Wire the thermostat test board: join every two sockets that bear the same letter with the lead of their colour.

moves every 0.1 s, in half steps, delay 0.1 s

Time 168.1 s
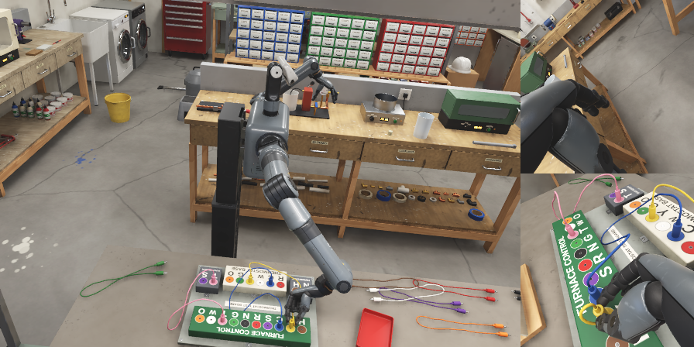C532 R550780467472567432429533562000t515536623i525560625m506545563r486543556e530679505 L609710786499600500400499508096t517513622i529394623m506393625r482393621e519710757

R500506497t503510497i499490496
R500508497t503513496i499489496
R500510497t503515495i499487495
R498510499t503516495i499485495
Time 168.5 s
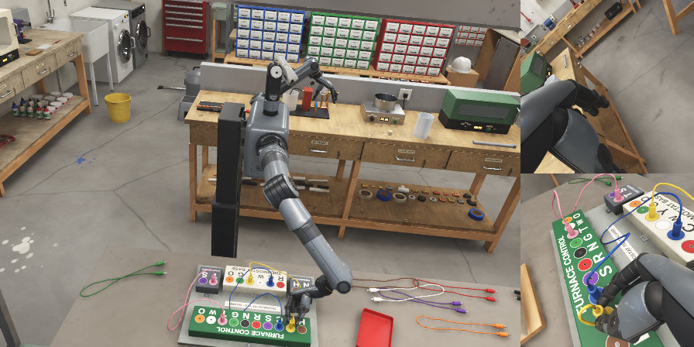C532 R550780467472567432429533562000t515535624i525559625m506545563r486543556e530679505 L609710786499600500400499508096t517513622i529394623m506393625r482393621e519710757

R498508499t504518494i499484494
R498508499t504520493i499482492
R500510497
R500512497
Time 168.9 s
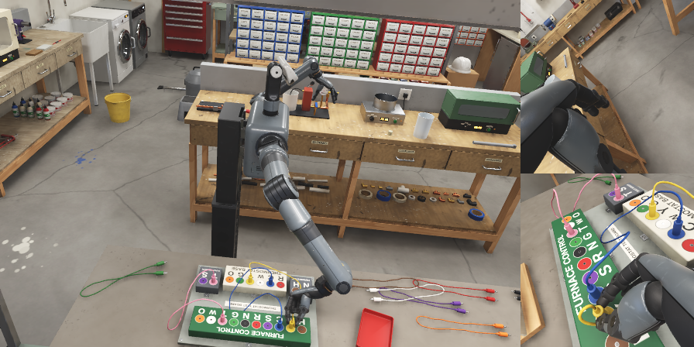C532 R550781467472567431429533562000t514536624i524558625m506545563r486543556e530680505 L608710786499600500400499508096t517513622i529394623m506393625r482393621e519710757

R500512497
R500502497
R500500497
hold
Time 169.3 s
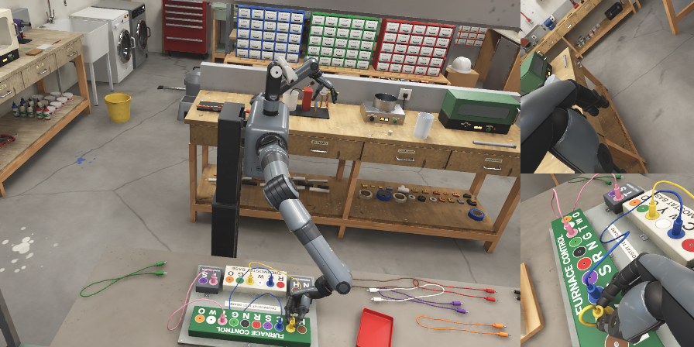C532 R550781467472567432429533562000t513536623i524558624m506545563r486543556e530680505 L608710786499600500400499508096t517513622i529394623m506393625r482393621e519710757

hold
hold
hold
Rt505517494i499484494m500500501r500500501
Rt504509497i499492497m500499505r500498504
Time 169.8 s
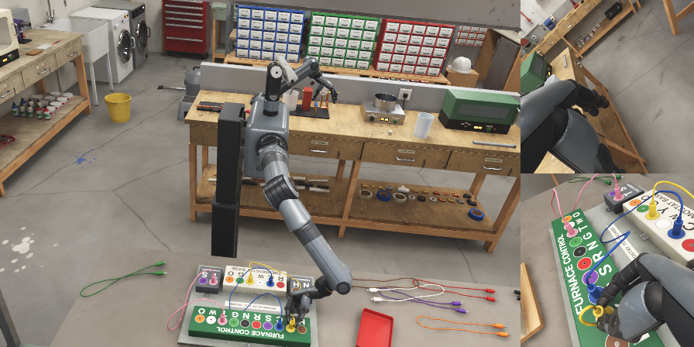C532 R550781467472567432429533562000t513536623i524558624m506545563r486543556e530680505 L608710786499600500400499508096t517513622i529394623m506393625r482393621e519710757

Rt504498500i500501500m500498508r500497507
Rt503493500i500505500m500498509r500497508
Rt503493500i500505500m500500507r500499506
Rt502494500i500504500r500500504
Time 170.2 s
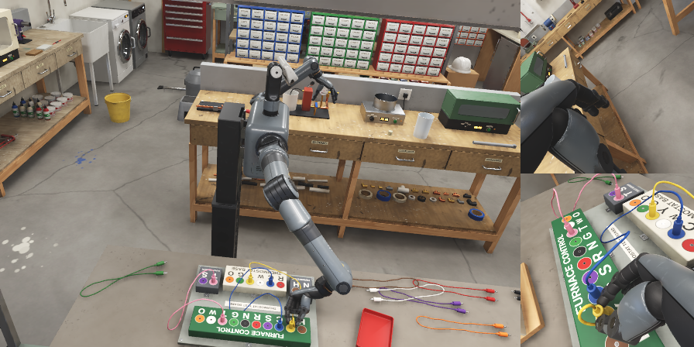C532 R550781467472567432429533562002t515534623i525560625m506543571r487540563e530680505 L609710786499600500400499508096t517513622i529394623m506393625r482393621e519710757

Rt501498500
Ri500500501
Rt500501500i500499500
R500498500
R500494500502500504500
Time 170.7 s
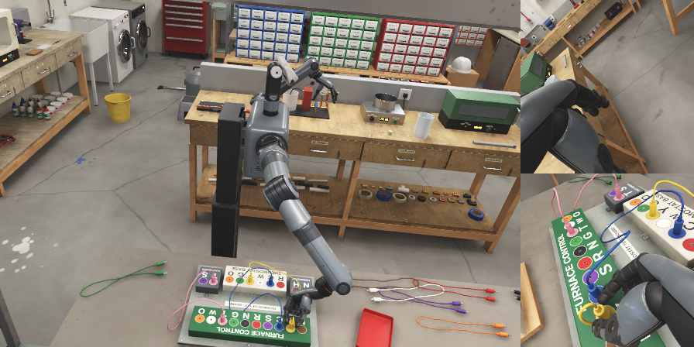C532 R550781467472567432429533562008t517529623i525564625m506544575r487540567e530680505 L609710786499600500400499508096t517513622i529394623m506393625r482393621e519710757

R500488500505500509500
R498484499509500515500
R498482499511500519500
R500486500507500516500
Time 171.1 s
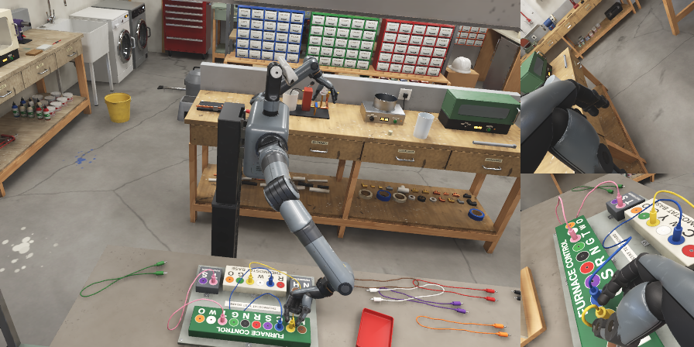C532 R550779467467568434427526563007t517529623i525563625m506544575r487540567e531681505 L608710786499600500400499508096t517513622i529394623m506393625r482393621e519710757

R500494500504500508500
hold
hold
hold
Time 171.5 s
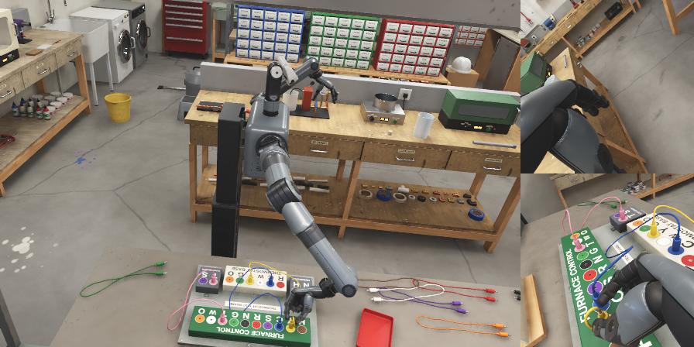C532 R550777467463568437425518564007t517529623i525563625m506544575r487540567e533682505 L609710786499600500400499508096t517513622i529394623m506393625r482393621e519710757

Rt500504500i500496500
R500500497
R500502497i500495500
Rt500504500i500495500
R500502500i500495500
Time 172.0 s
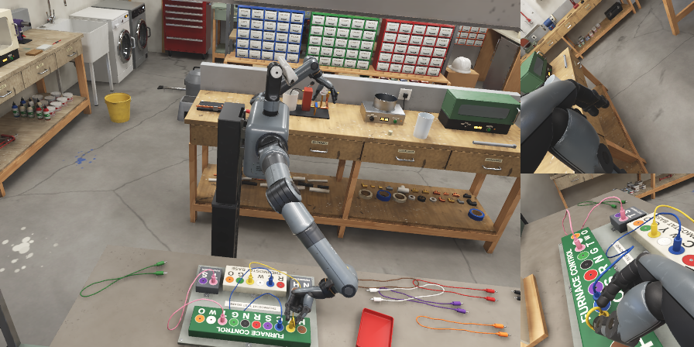C532 R550777466463568437425519564002t517533623i525559625m506544575r487540567e533683505 L609710786499600500400499508096t517513622i529394623m506393625r482393621e519710757

R500502500t500503500i500495500
R500504500t500504500i500495500
R498508499t500502500i500497499
R498512499t500506498i499494497m500500498r500500498
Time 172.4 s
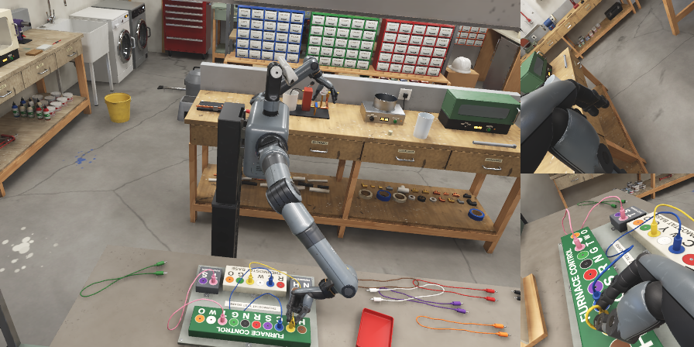C532 R550778466463568437425519564000t517535624i524555626m506544575r487540567e533683505 L608710786499600500400499508096t517513622i529394623m506393625r482393621e519710757

R500516500t500511496i499490495m500500497r500500497
R501518498t500513495i499489495
R501520498m500500497r500500497
R500522500i499488495m500500497r500500497
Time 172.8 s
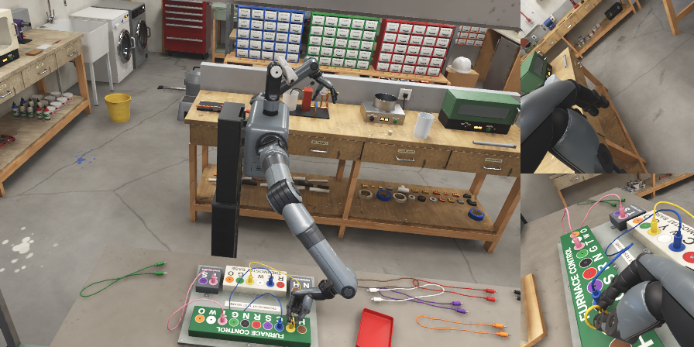C532 R549779466462567436426519564000t518536623i524553624m506544572r487540564e533684505 L608710787499600500400499508096t517513622i529394623m506393625r482393621e519710757

R498524499m500500497r500500497
R500524497
R501528498m500500497r500500497
R501532498
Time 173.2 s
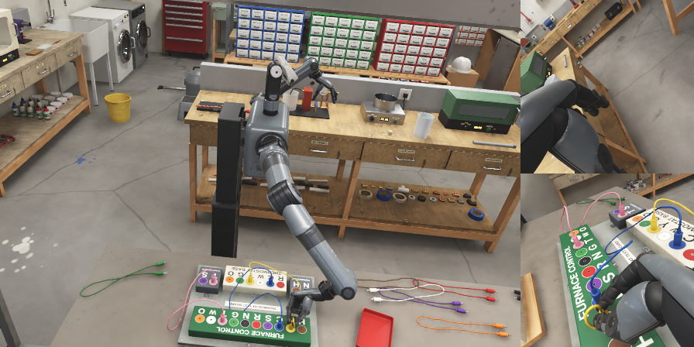C532 R549780466462567436426519564000t518535623i524552624m506544569r487540561e534685505 L608711787499600500400499508096t517513622i529394623m506393625r482393621e519710757

R501506493500500500500
R502506494503498500500t499514496m500500497r500501498
hold
R501508498503500500500
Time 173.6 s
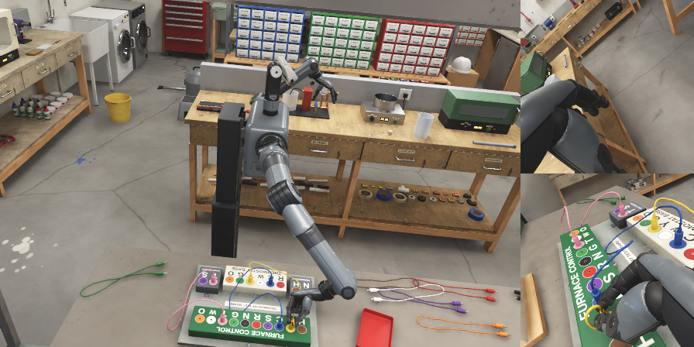C532 R549780466462566435426520564000t518536623i524553624m506544566r487540558e534685505 L608710786499600500400499508096t517513622i529394623m506393625r482393621e519710757

Rm500501499r500501499
hold
R501504496500500500500
hold
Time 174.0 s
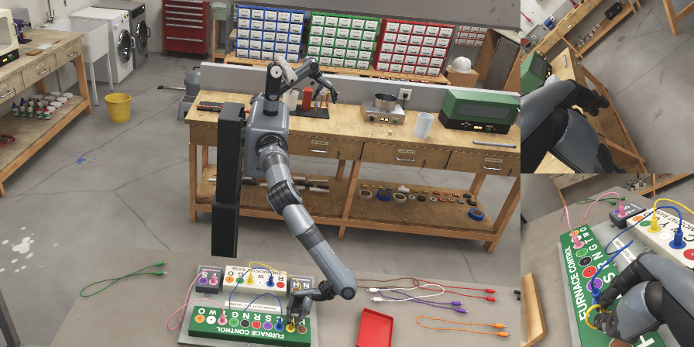C532 R549780466462566436426520564000t518536623i524553624m506545564r487542557e534685505 L608710787499600500400499508096t517513622i529394623m506393625r482393621e519710757

hold
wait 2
R501502498
hold
hold
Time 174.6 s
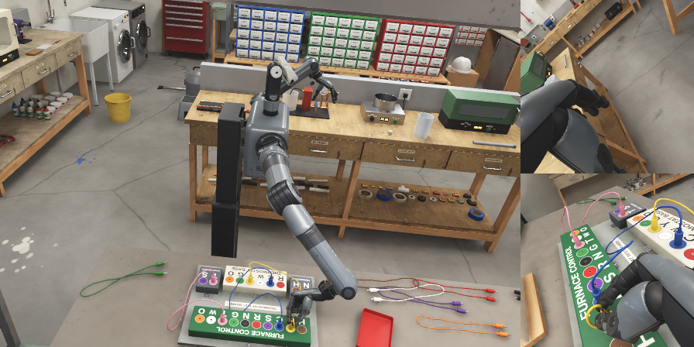C532 R549780466462566435426520564000t517537623i524553624m506545564r487542557e533685505 L608710786499600500400499508096t517513622i529394623m506393625r482393621e519710757

hold
Rt501511496i499489495r500501500
Rt501505498i500496497m500499503r500500503
Rt501496500i501505500m500500506r500500506
R500502500t500492501i501510501m500499509r500500507
Rt500491501i501511501m500499508r500499506
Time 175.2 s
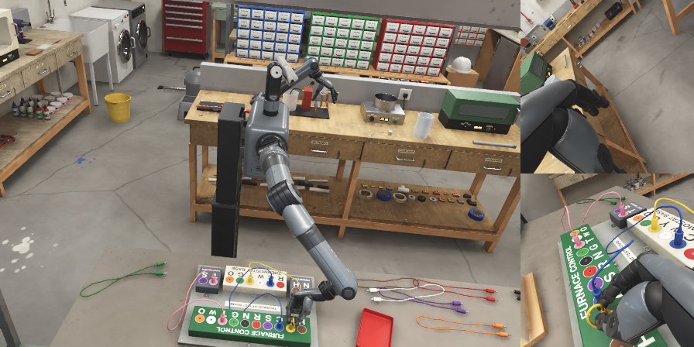C532 R550780466462566435426520564000t517536623i524556624m506544568r487542561e533685505 L609710786499600500400499508096t517513622i529394623m506393625r482393621e519710757

Rm500500505r500499504
Ri500503500m500500503r500498503
Rt500499500r500499502
Ri500499500
hold
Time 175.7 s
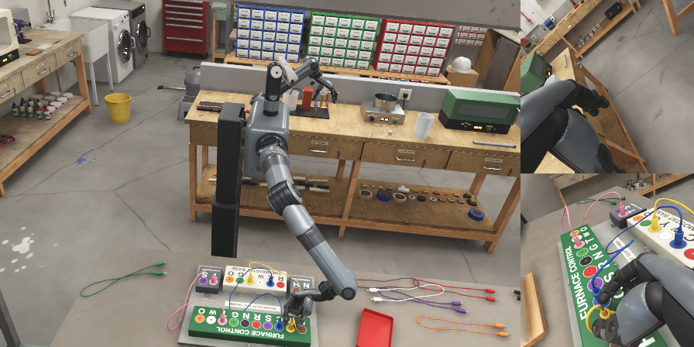C532 R549780466462566435426520564009t517528623i525565625m506544575r487540567e533685505 L609710786499600500400499508096t517513622i529394623m506393625r482393621e519710757

R502496504
R509482520503498500500
R514460534506500499500
R506426541509506502500
R486410543517514504500
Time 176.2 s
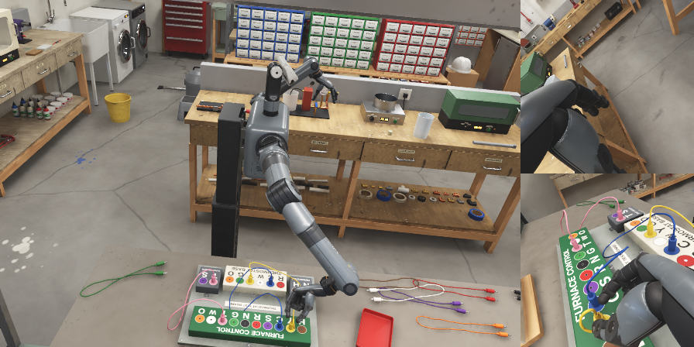C532 R551776470463568437425519564009t517528623i525564625m506544575r487540567e532681505 L609710786499600501400499508096t517513622i529394623m506393625r482393621e519710757

R454436548533524506500
R427472552546534507500
R416494553550538502500
R413498550551540495500
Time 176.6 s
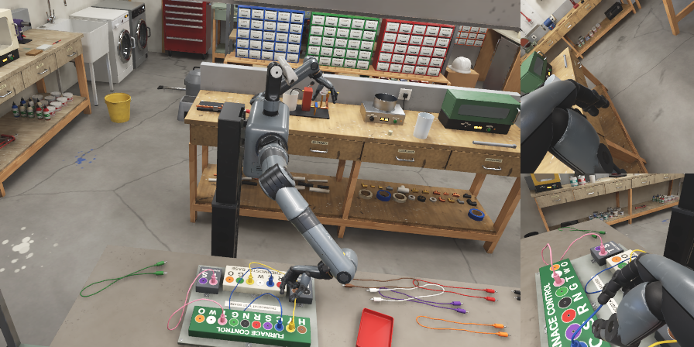C532 R542763481452578459436500577009t517528623i525564625m506544575r487540567e526671507 L608710786499600500400499508096t517513622i529394623m506393625r482393621e519710757

R410498554551540487500
R409496555549540481500
R406498555545538472500
R406498555540538466500
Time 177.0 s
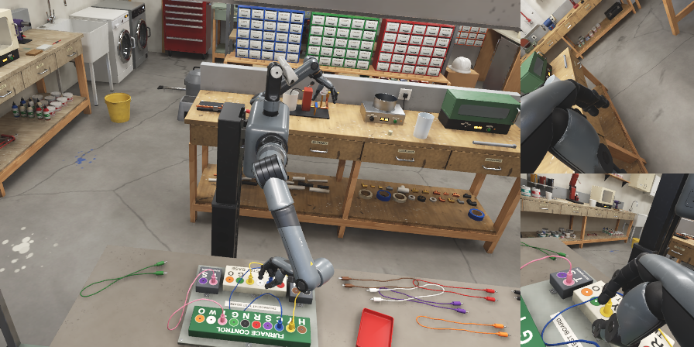C532 R524763494453588504458473587009t517528623i525564625m506544575r487540567e520663510 L609710786499600500400499508096t517513622i529394623m506393625r482393621e519710757

R405498557534538461500
R405500557530538457500
R404500558523538452500
R404500561516538449500
